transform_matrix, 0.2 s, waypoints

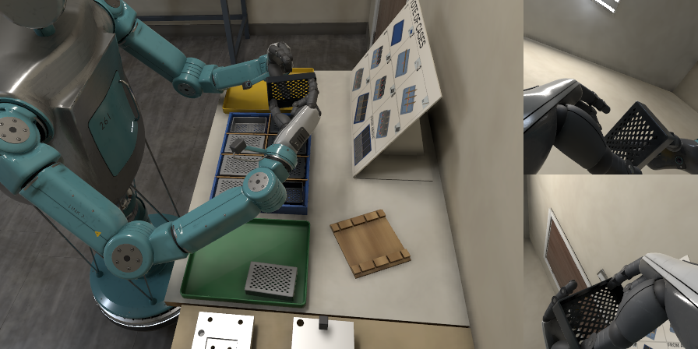R 592 -34 267, -21 98 0, 87 19 45, 50, tips 15 -2 125, 20 90 127, 5 36 74. L 575 8 270, 35 -94 0, 0 0 -100, 60, tips 15 4 124, 15 -97 126, 6 -44 74. Base. Camera 647 -716 826, -13 63 -76, 99 11 -8
right matrix: -0.443 0.871 -0.211 0.592 -0.096 0.188 0.978 -0.034 0.891 0.453 0.001 0.267; gripper: 0.050; thumb: 0.015 -0.002 0.125; index: 0.020 0.090 0.127; middle: 0.005 0.036 0.074
left matrix: -0.938 0.000 0.346 0.575 -0.346 0.003 -0.938 0.008 -0.001 -1.000 -0.003 0.270; gripper: 0.060; thumb: 0.015 0.004 0.124; index: 0.015 -0.097 0.126; middle: 0.006 -0.044 0.074
base: 0.000 0.000 0.000

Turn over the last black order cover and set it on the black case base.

right matrix: -0.447 0.869 -0.212 0.592 -0.085 0.195 0.977 -0.034 0.891 0.455 -0.013 0.267; gripper: 0.059; thumb: 0.015 -0.007 0.123; index: 0.021 0.096 0.126; middle: 0.005 0.037 0.072
left matrix: -0.941 -0.001 0.338 0.575 -0.337 -0.016 -0.941 0.007 0.007 -1.000 0.015 0.270; gripper: 0.055; thumb: 0.015 -0.002 0.124; index: 0.015 -0.093 0.126
